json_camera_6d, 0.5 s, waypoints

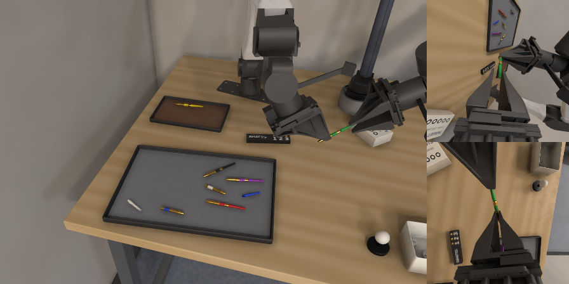R 234 -15 759, 48 80 37, 5 39 -92, 6. L 294 -33 752, -87 35 35, -48 -76 -44, 16. Camera 1398, 0 -77 -64
{"right": {"position": [0.234, -0.015, 0.759], "rotation": [0.878, -0.458, -0.142, 0.054, 0.390, -0.919], "gripper": 0.006}, "left": {"position": [0.294, -0.033, 0.752], "rotation": [-0.110, 0.552, -0.826, -0.477, -0.759, -0.443], "gripper": 0.016}}

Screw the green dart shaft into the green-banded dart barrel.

{"right": {"position": [0.234, -0.015, 0.759], "rotation": [0.878, -0.457, -0.142, 0.054, 0.390, -0.919], "gripper": 0.001}, "left": {"position": [0.293, -0.036, 0.754], "rotation": [0.222, 0.956, -0.190, -0.280, -0.124, -0.952], "gripper": 0.016}}
